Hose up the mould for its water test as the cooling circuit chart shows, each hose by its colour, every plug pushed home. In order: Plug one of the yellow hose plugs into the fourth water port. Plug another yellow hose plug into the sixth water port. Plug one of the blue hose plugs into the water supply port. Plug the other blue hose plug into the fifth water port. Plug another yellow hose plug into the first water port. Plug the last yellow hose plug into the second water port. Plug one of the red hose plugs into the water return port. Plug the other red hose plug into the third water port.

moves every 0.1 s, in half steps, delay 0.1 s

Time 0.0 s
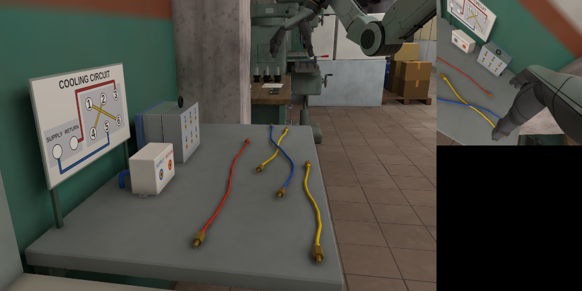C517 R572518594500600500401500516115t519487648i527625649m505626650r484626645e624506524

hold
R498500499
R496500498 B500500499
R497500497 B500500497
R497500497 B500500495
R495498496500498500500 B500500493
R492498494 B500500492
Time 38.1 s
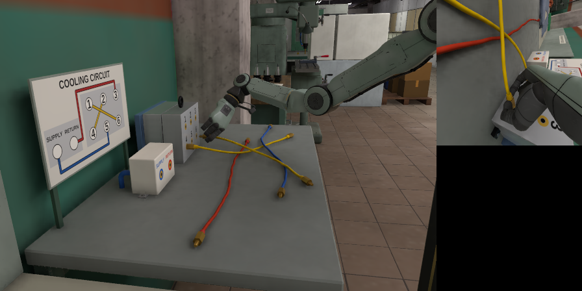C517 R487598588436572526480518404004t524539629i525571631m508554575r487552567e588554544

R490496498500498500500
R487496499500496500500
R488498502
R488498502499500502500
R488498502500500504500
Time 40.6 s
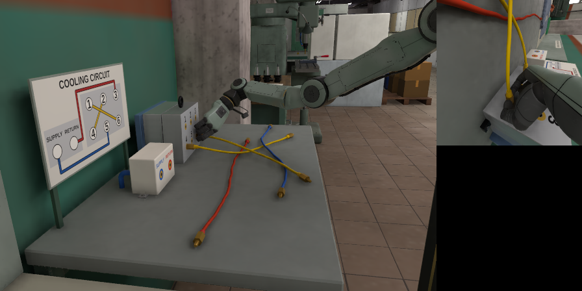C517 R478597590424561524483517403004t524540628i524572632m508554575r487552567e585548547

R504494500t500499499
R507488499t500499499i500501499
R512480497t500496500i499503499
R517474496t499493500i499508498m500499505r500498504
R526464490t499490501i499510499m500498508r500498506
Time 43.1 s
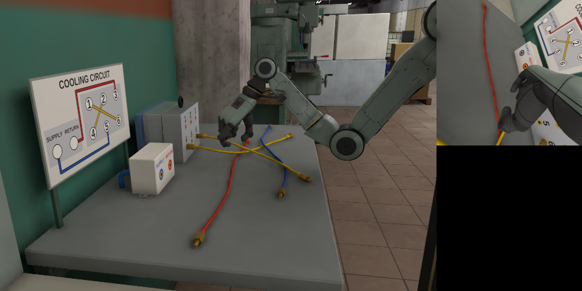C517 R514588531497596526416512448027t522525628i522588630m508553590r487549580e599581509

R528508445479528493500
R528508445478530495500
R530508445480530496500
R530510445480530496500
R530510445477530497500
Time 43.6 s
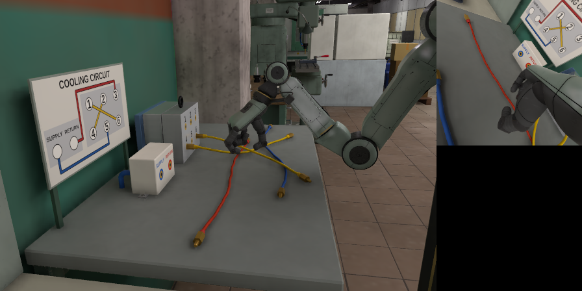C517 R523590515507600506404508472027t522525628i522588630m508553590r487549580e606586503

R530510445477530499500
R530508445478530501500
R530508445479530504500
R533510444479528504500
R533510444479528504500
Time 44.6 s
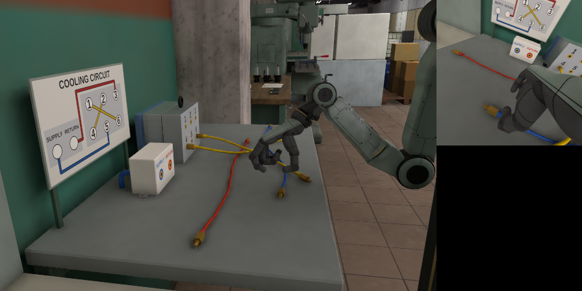C517 R539595483493595469402500522027t522525628i522588630m508553590r487549580e639596488

R514530471497502501500
R506526485
R502518494
R500510500
R500504500
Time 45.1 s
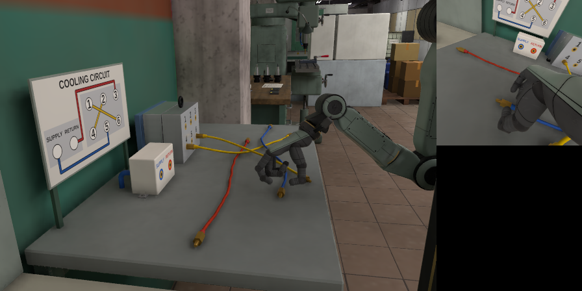C517 R542602476491594467403500526027t522525628i522588630m508553590r487549580e649597487

R500502500
hold
hold
R500502500
R500514500499502497500t500504500i500496500
R503526499498502495500t500505500i501495500
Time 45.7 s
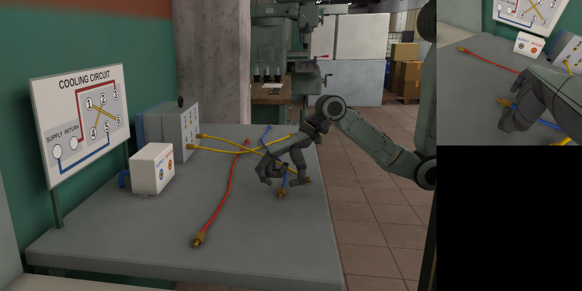C517 R542603476491594467403500526027t522525628i522588630m508553590r487549580e650597487

R503530499500502496500i501495500
R500528500t500503500i501495500
R500518500i500495500
Rt500502500i500495500
R502504501t500502500i500496500
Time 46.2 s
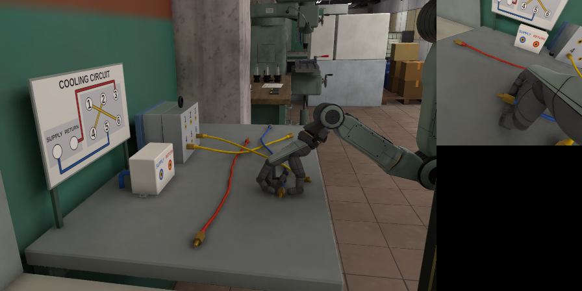C517 R542609476493594466404503527017t522530629i523580630m508553589r487549580e652597486

Rt500503500i501496500
Rt500503500i501496501
Rt500504500i500496501
R501502498t500504500i500496501
R501502498t500504500i500495500
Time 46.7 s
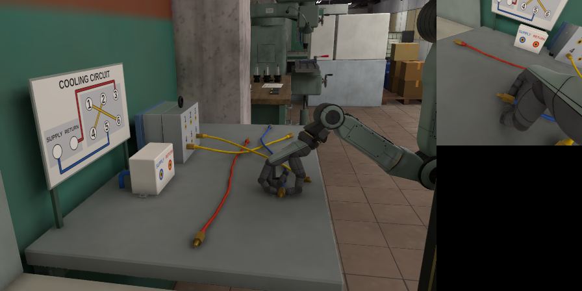C517 R542609476493594466404503527010t522534629i524574630m508553589r487549580e652597486

Rt500499500i500499500
R502502501t500506497i501494497m500500498r500500498
Rt501514494i502487493m500499496r500500496
R500500500t502520491i504482490
Rt502514494i503487493m500500496r500500496
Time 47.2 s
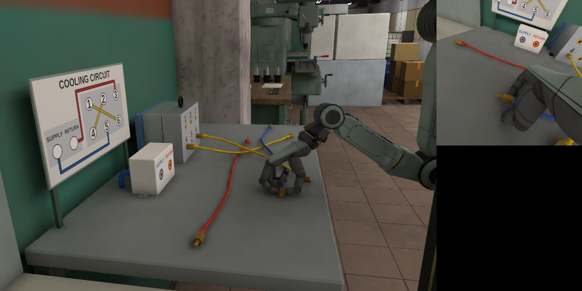C517 R542609476493594466404503527006t522537628i524571630m508552588r487549578e652597486

Rt502512495i502490496m500500496r500500497
Rt502509496i501494499m500500496r500500497
R500492500m500500496r500501497
R498482499m500500496r500501497
R493468501500502500500
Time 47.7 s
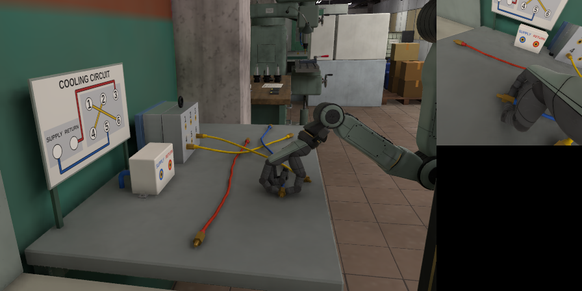C517 R542609476494594466404503527005t522537629i525570630m508552581r487549572e652597486

R488458502498506499500i501493497m500500497r500501497
R480454502499514497500t501510495i501492496m500501497r500501497
R472458503501522498500t502512494i502490495
R463470504501528498500t502514493i502489494m500502498r500501499
R456482505499532497500t502516492i502487493
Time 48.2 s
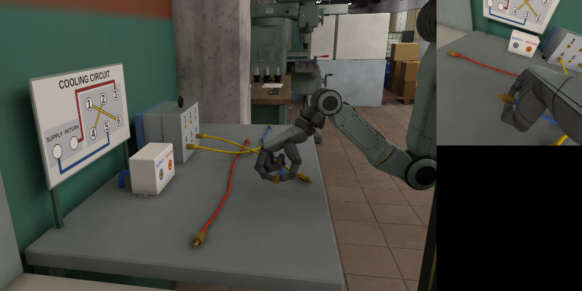C517 R538598477491594467407504537005t522537629i524570630m508553576r487551568e641596487

R451488507499534497500t503518491i503485492
R449492507499534497500t503520490i503484492
R447492506499534497500
R449494507499536497500t504521489i500483491
R450496505499536497500
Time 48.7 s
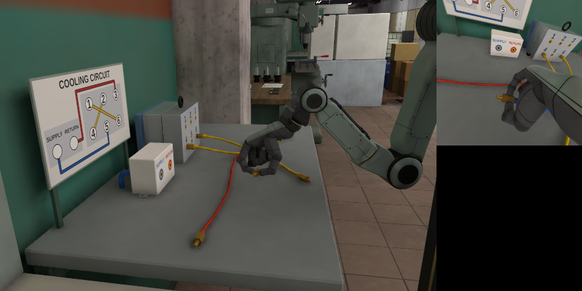C517 R524595479483594469424508565004t521539628i529569629m508554575r487551568e626594485

R450496505499534497500
R449494507499534497500
R449496507499534497500
R449496507498534499500
R449496507498534499500
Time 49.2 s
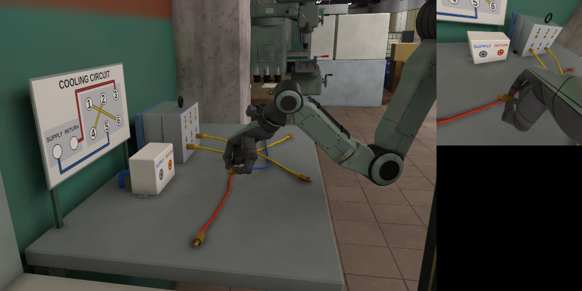C517 R511594480477594474448511585004t521539628i525570630m508554575r487551568e610589481

R450496505498534499500
R450498505496534498500
R449498507496534498500
R447498506498534499500
R449500507498534499500
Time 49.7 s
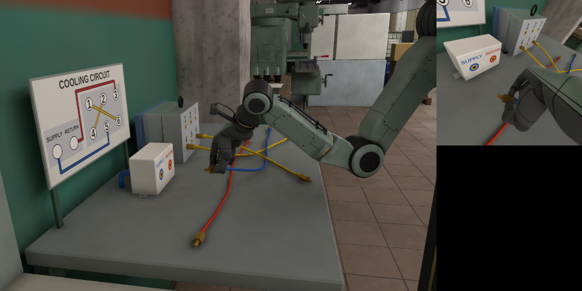C517 R496593482471593480478514597004t521539628i525570630m508554575r487551568e594581477

R452502506498534499500
R454504506497532501500t506521490
R454506506497530501500
R451510507498522499500
R449512508498514499500
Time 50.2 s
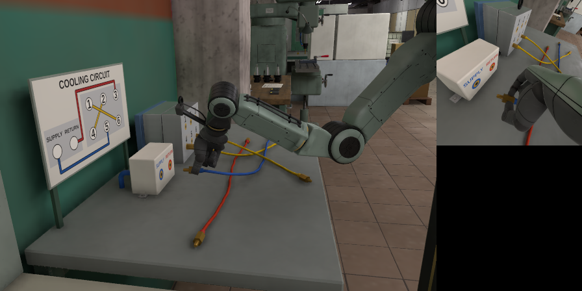C517 R481595485466593488513517598004t521539628i525570630m508554575r487551568e579569474

R455514509499508502500
R465514507
R477510503
R486506503
R493504501t506519490i503484492r500501499
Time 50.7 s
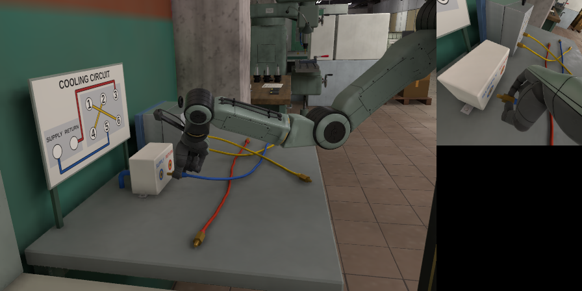C517 R469598487465593490520517597004t521539629i525570630m508554575r487551568e570560474

Rt505515493i502488495m500500499
Rt505514493i502489495
R500500500t504516492i502487494
Rt504518491i502485493m500500501
Rt504520489i503483491
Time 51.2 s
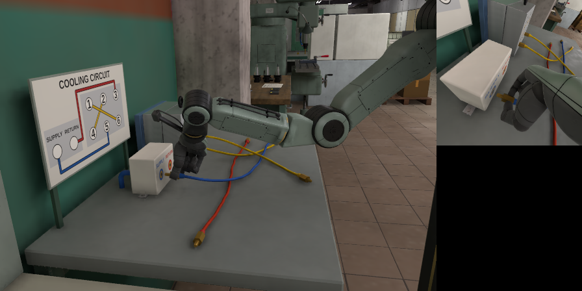C517 R468599487465593490519517597005t523538629i524570630m508554575r487552567e570559474

R500498500499502497500t505521489
R495498502499504493500
R491496505498508490500t504519490
R491496507499506493500t504516492i498486492
R489496504t504514493i497487493
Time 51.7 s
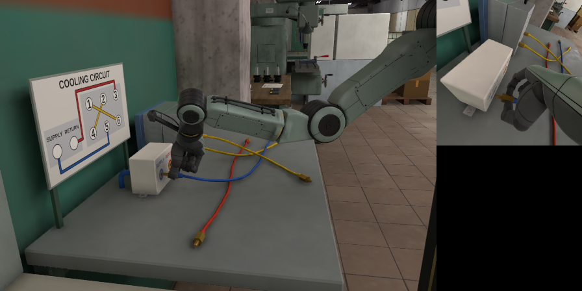C517 R467599487468594490522517596004t523539628i530569630m508554576r487552567e566554475

R490498502t504510496i496491496m500500499
R490498502i498492496
R490500502t504512495
R490500502t504515493i502490496m500500501
R490498502t503516492i502488494
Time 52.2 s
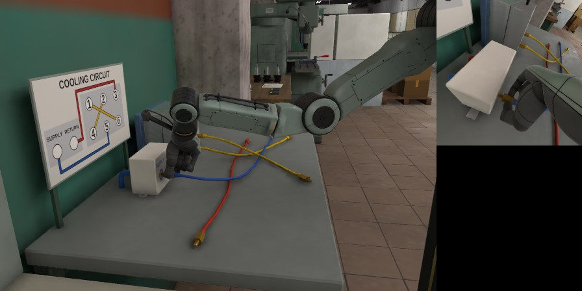C517 R465599488470595490524517596005t524538629i524570630m508554575r487552567e563550475

R488498502t504518491i503486493
R485498500t504519490i503484492
R486498498t504521488i503482490
R484496497t504521489i503482490
R477496497
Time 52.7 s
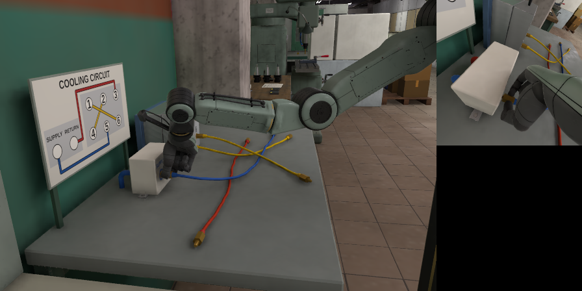C517 R463599489470595491524517596004t523539629i524570631m508554576r487552567e561547475

R471496496
R469496496t502519490i504481489
R470494494
R472494494
R486494496
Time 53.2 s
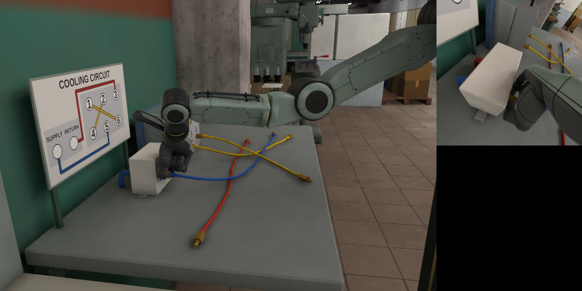C517 R460599488470595491525517595003t519541627i524572631m508554576r487552567e558540474

R503494499
R503496499
hold
hold
R503498499t504513494i503484491
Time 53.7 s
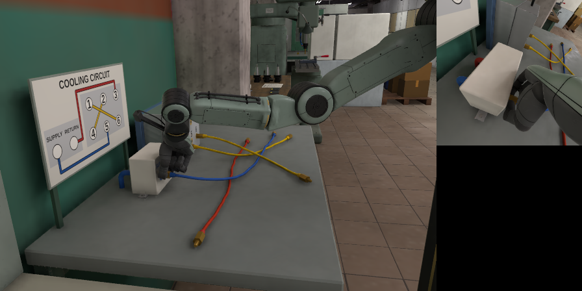C517 R460599488469595490524518595002t519541627i524572631m508554576r487552567e559543475

Rt501504498i501494497
R504500500t500499500i501500500
R505498498i500501500
R507494499
R508490497t500500499i500500499
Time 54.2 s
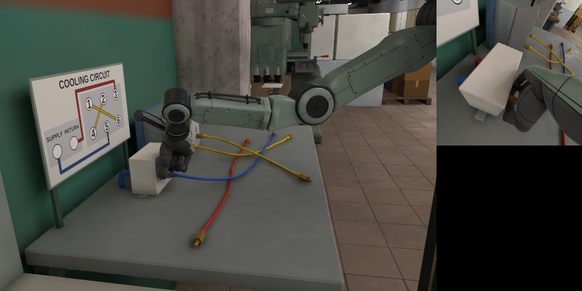C517 R460599488469595490524518595005t519540627i524573632m508554576r487552567e559544475

R512480498t500497500i500502499
R516472498t500493501i499506499m500499504r500498504
R522462499t502490502i499510499m500498508r500498506
R533456505501498498500t502488502i498511499m500498509r500499506
R542456524500494496500t502490501i499508499m500499508r500499507
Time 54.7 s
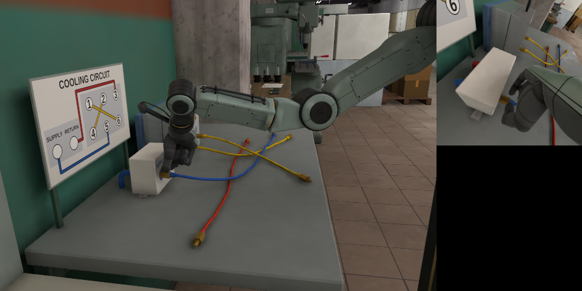C517 R464592488469595490524517596014t520533628i523580631m508553580r487550570e562548474

R550464545501490494500t501495501m500500506r500499506
R553478564502482490500t501499500r500498505
R552494577502476486500r500499503
R550502580503472484500
R547504579505470483500
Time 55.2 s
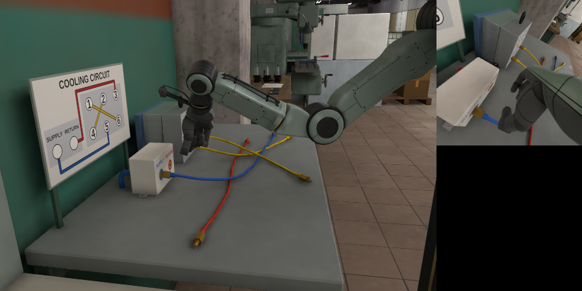C517 R477584501478597488512515598026t522525629i522588630m508552589r487548579e570560482

R546504576508470482500
R546504574508470482500
R546504574508470482500
R545504574510470482500
R545504572512472483500
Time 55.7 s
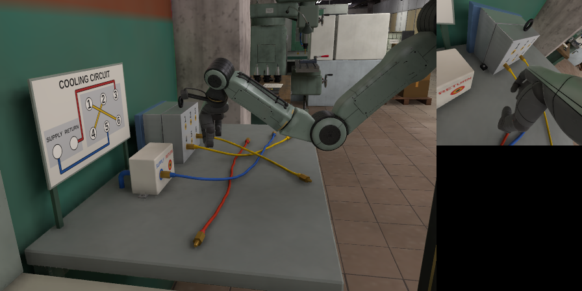C517 R492585522498599490484510598026t522525629i522588630m508552589r487548579e577567493

R546504570513472484500
R544504569513472484500
R544504569514472482500
R544504569514472482500
R544504569513472484500
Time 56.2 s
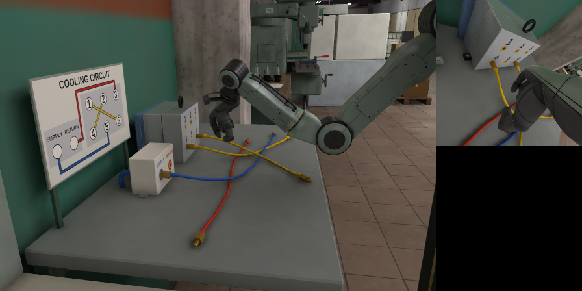C517 R505587543515599503459503591026t522525629i522588630m508552589r487548579e584573500

R545506567515472485500
R545506567518472484500
R545504567518472484500
R548504566517474486500
R548506566517474486500
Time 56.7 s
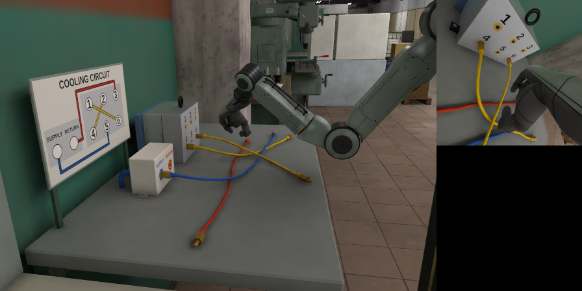C517 R517588561526594521438500578026t522525629i522588630m508552589r487548579e594579505

R545506567517472486500
R547506568516472487500
R548506566518472488500
R550506567518472488500
R550506567518472488500
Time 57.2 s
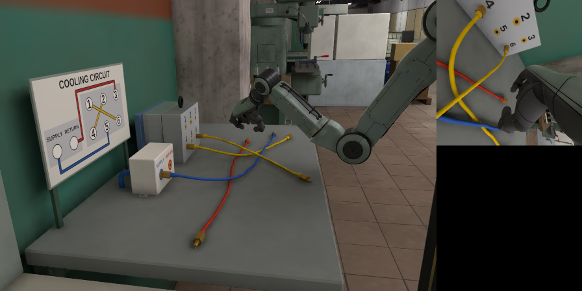C517 R531589583529584546417498556026t522525629i522588630m508552589r487548579e606585509

R549506569519472491500
R549506569518472493500
R551506568518470493500
R553506569518470493500
R551506570516474494500
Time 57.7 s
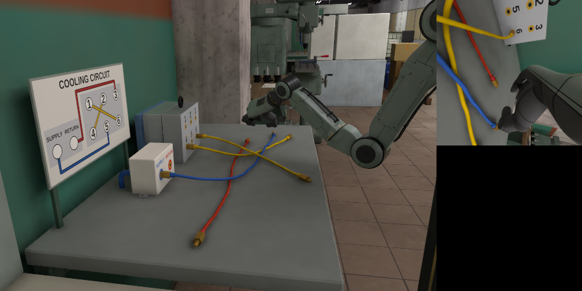C517 R545590603521572566405499531026t522525629i522588630m508552589r487548579e620590511

R548506571513478495500
R544510565510484498500
R540512554507490499500
R529518539
R519526528
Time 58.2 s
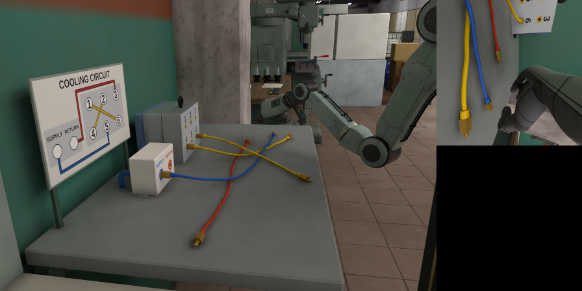C517 R557592620510564576401500513026t522525629i522588630m508552589r487548579e628591515

R509524515500500500500
R503518503
R502510501
R500506500
R500502500
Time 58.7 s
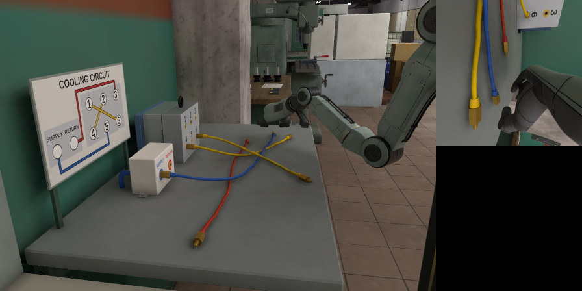C517 R560597625509563577401500512026t522525629i522588630m508552589r487548579e629591515

hold
hold
R498520499501506498500t500503500i500497500
R496540500500514496500t500505500i500495500
R496544500500512496500
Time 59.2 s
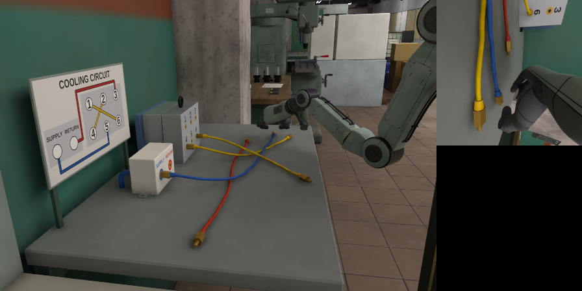C517 R560601625513563577401502515024t522526629i522587630m508552589r487548579e629591514

R497536501501506498500t500503500i500495500
R500524500t500502500i500495500
R500510500i500495500
R501504498t500502500i500495500
Rt500503500i500495500
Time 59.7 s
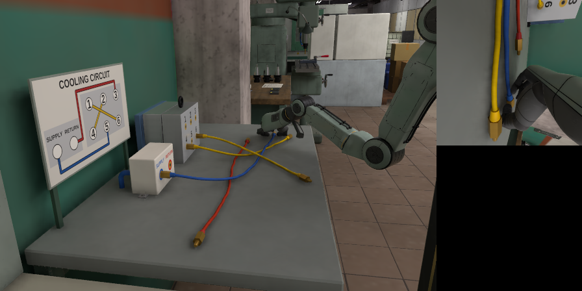C517 R560607626517563576402502520016t522531629i523580630m508552589r487548579e629591513

R500504500499500497500t500503500i500495500
Rt500504500i501495500
Ri501495500
R503504499t500503500i501495500
Rt500503500i500495500
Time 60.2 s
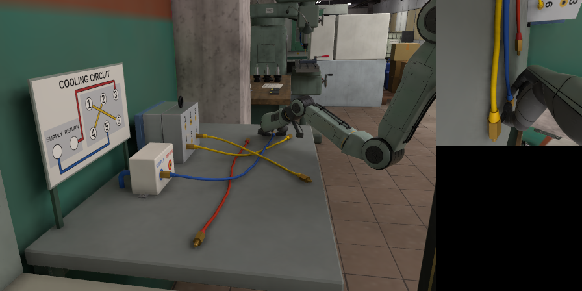C517 R560607625517563576402503520008t522536629i524573630m508552589r487548579e629591513

R502502501t500503500i500495500
Rt500502498i500497498
R502502501t501510495i502491495m500500497r500500497
Rt502517491i503484490m500500496r500500496
Rt502514494i503487493
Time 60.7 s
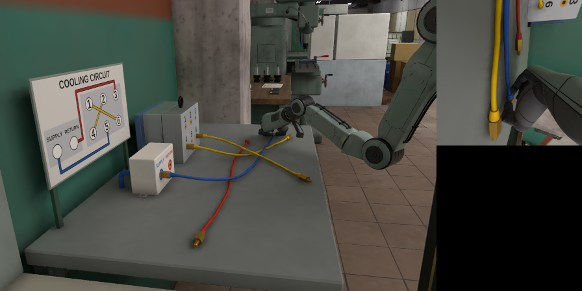C517 R560607625518563576402503520005t522538628i524571630m508552587r487549578e629591513

Rm500500496r500500497
Rt501510496i502490495m500500496r500500497
Rt501508496i501492495m500500496r500500497
R499496497t501510495i501490494m500500496r500501497
R497486497t501512494i502488493m500500496r500501497
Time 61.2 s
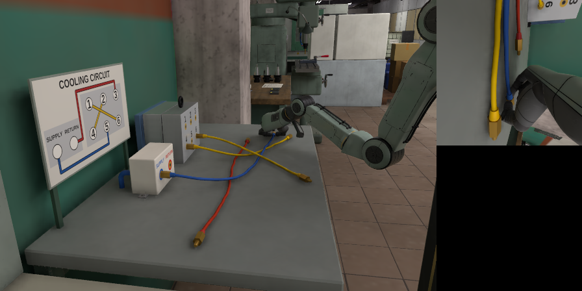C517 R560607625518563576402504520004t523538628i525571630m508552581r487549573e629591513

R492470494t500510496i501490495r500501497
R487456490500498500500t500507497i501493497m500500497r500501497
R478452480498488499500m500501498r500501497
R468456469498480499500r500501498
R460466461496472498500t501509496i502490495m500501499r500502499
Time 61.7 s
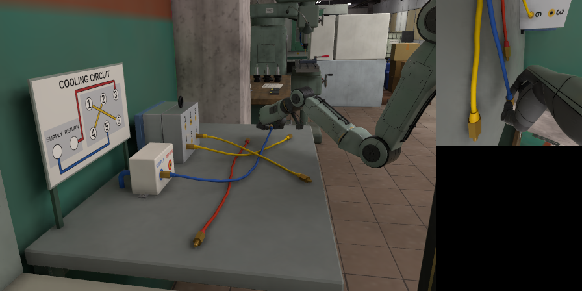C517 R556597622513563576401504514005t523538628i525571630m508553576r487550568e627591514

R455474457496466498500t501511495i502489494
R455476457496464498500t501513493i502487492
R454478454496464498500t501515492i502485491
R454478456496464498500t502517491i503483490
R454482456495464496500t502518491
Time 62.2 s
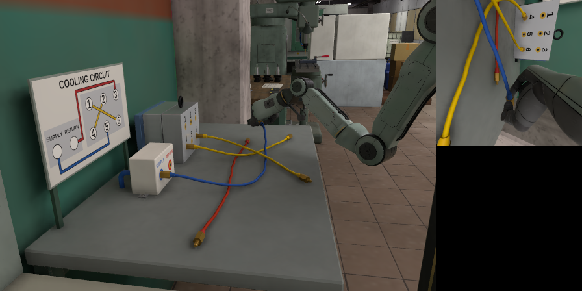C517 R542590609490565575402506481005t523538628i524570630m508554576r487552567e625589516

R455482457495462496500t502520490i504481489
R454484456497462497500
R454486456496464498500
R452486455497464497500
R452488455497464497500
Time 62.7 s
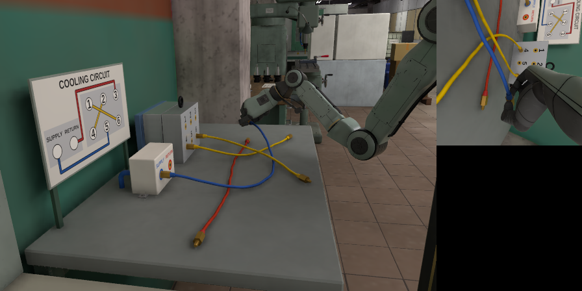C517 R528586596467567566415509448005t522538628i524570631m508554576r487552567e619586521

R453492458497464497500
R453494458497464497500
R452494455498464495500
R452496455500462496500
R449498456499462497500
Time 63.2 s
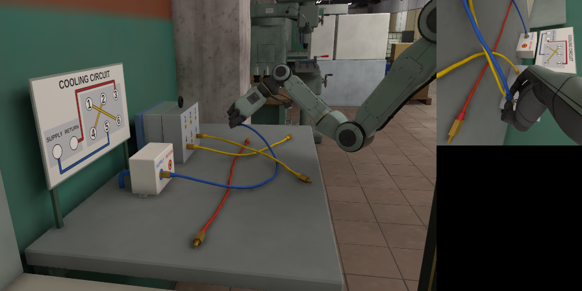C517 R513584583449570550439511422005t522538628i524570631m508554576r487552567e611581526

R448502458498464495500
R447508462500464496500
R446514468500466496500
R447520475500468496500
R447526482501474498500
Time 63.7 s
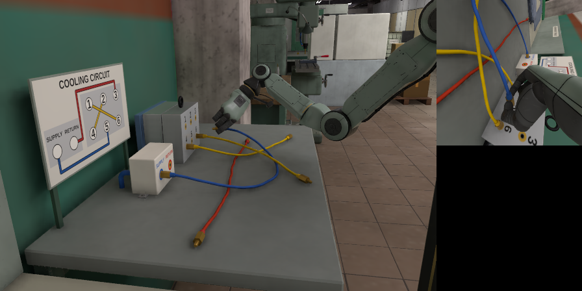C517 R498587572438572531469513406005t522538628i524570631m508554576r487552567e599573531

R448534489500482500500
R454536496500490500500
R465532500
R477524503
R486516503
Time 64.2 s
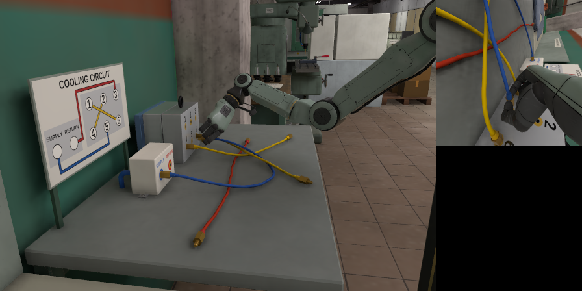C517 R485596570435572523481514403005t522538628i524570631m508554576r487552567e590564534

R493506501t503520491
R497502501t502515493i503484491m500501499r500500499
Rt502511496i502488494m500501498
Rt501509496i502490495m500501499
hold
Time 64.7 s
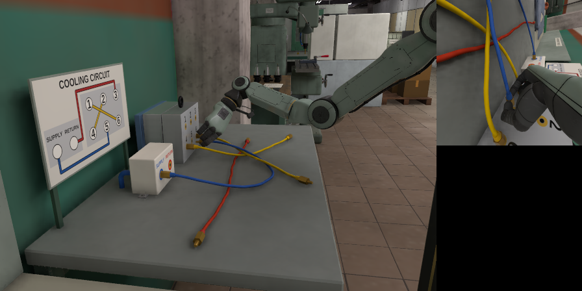C517 R484597570435572523481514403005t523538629i524570631m508555574r487552567e589563534

Rm500500501
hold
R495498502
R486496503501498503500
R484496502
